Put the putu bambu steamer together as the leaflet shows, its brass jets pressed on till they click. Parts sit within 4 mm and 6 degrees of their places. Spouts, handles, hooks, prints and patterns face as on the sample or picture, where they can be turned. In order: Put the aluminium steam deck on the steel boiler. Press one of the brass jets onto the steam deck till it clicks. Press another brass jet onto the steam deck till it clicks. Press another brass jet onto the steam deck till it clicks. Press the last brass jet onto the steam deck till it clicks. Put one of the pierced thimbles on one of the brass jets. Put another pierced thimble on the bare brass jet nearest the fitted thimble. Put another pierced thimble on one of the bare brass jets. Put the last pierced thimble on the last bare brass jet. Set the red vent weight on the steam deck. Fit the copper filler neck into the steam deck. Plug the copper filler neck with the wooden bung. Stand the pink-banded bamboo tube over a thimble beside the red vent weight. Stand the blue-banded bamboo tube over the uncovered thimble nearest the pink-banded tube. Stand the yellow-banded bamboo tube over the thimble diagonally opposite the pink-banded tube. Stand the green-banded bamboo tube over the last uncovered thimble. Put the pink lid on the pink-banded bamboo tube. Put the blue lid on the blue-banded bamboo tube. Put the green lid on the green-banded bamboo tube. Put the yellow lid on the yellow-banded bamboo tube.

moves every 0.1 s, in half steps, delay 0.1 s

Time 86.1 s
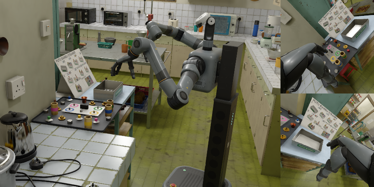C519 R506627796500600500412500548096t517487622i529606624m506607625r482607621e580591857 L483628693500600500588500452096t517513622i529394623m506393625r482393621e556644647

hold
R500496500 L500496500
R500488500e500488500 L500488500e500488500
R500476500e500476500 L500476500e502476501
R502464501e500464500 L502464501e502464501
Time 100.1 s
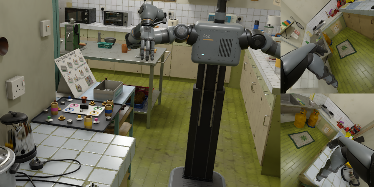C519 R513582633500600500498500400096t517487622i529606623m506607625r482607621e494584730 L720583633500600500519500598096t517513622i529394623m506393625r482393621e742599716

R494504493 L495502491 B526499461
R493504495 B532499453
B537498446
B542498441
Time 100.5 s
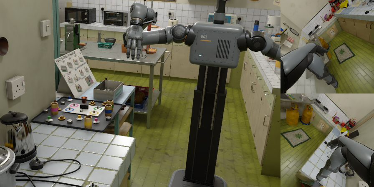C519 R496582635500600500486500401096t517487622i529606623m506607625r482607621e490584734 L702583609500600500531500595096t517513622i529394623m506393625r482393621e735599693

R497500501 L496498498 B546497434
B550497429
R496502500 B553496424
B555496422
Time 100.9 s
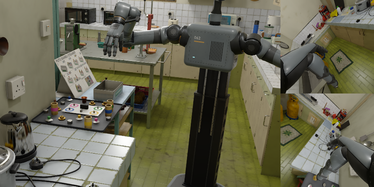C519 R470582644500600500466500406096t517487622i529606623m506607625r482607621e484584741 L666583577500600500550500587096t517513622i529394623m506393625r482393621e717599653

B556495420
B557495420
B557495421
B555496425
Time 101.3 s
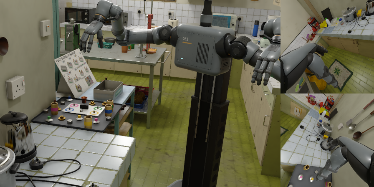C519 R441582662500600500444500417096t517487622i529606623m506607625r482607621e479584752 L614583547500600500570500572096t517513622i529394623m506393625r482393621e683599610

B553496427
B551496430
B547496434
B542497442
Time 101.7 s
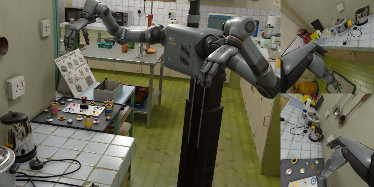C519 R419583683500600500426500432096t517487622i529606623m506607625r482607621e476584763 L562583532500600500584500554096t517513622i529394623m506393625r482393621e642599578

B537497450
R506498501 L507498503 B532498457
B526498465
B519499475
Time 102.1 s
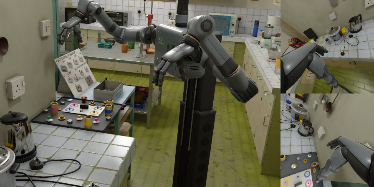C519 R406583700501600500417500444096t517487622i529606623m506607625r482607621e476584771 L525583530501600500591500541096t517513622i529394623m506393625r482393621e609599561

R504496500 L506500501 B512499484
R505496498 L508498501 B506499492
hold
hold
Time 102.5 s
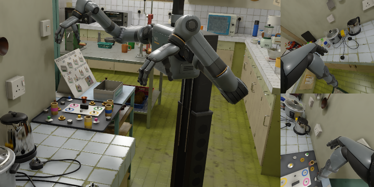C519 R403583704501600500415500447096t517487622i529606623m506607625r482607621e475584773 L515583530501600500593500537096t517513622i529394623m506393625r482393621e597599556

hold
L500500500
hold
hold
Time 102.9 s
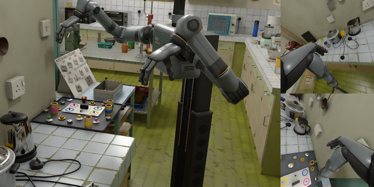C519 R404582704500600500415500448096t517487622i529606623m506607625r482607621e475584773 L516583530500600500593500537096t517513622i529394623m506393625r482393621e597599556

hold
hold
hold
B500500500
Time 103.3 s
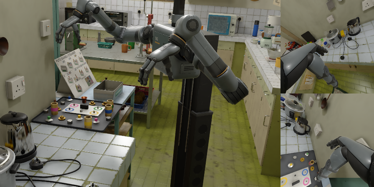C519 R404583704500600500415500448096t517487622i529606623m506607625r482607621e475584773 L516583530500600500593500537096t517513622i529394623m506393625r482393621e597599556

hold
Rr501487502
Rr503461495
Rr505439469
Rr504448451
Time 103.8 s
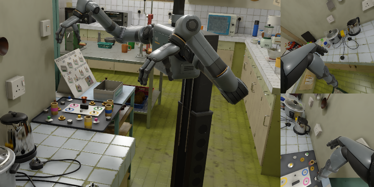C519 R404583704500600500415500448096t517487622i529606623m506607625r483592622e475584773 L516583530500600500593500537096t517513622i529394623m506393625r482393621e597599556

Rr502473456
hold
Rr500498492
Rt500501500i500499500m500499500r500500494
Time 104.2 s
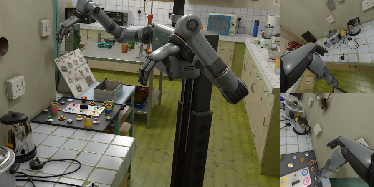C519 R404583704500600500415500448096t517487622i529606623m506607625r487540573e475584773 L516583530500600500593500537096t517513622i529394623m506393625r482393621e597599556

R505512504500496500500t500506502i499494501m500493500
R510530507500490500500t500512502i499489501m500488500
R515556511500482500500t500514502i499486501m500488500
R519578517500478500500t500511500i499487500m500488500
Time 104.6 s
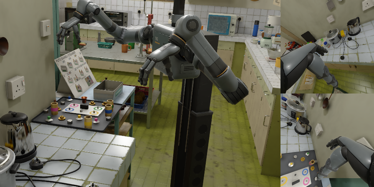C519 R405586705500600500417500445091t517493624i528600625m506601625r487540567e477586774 L516583530500600500593500537096t517513622i529394623m506393625r482393621e597599556

R523592518500476500500t500509499i499488500m500488500
R523598518500474500500t500508499i499489500m500488500
R523602518500474500500t500512500i499488500m500488500
R523604518500474500500t500512500i499488500m500488500
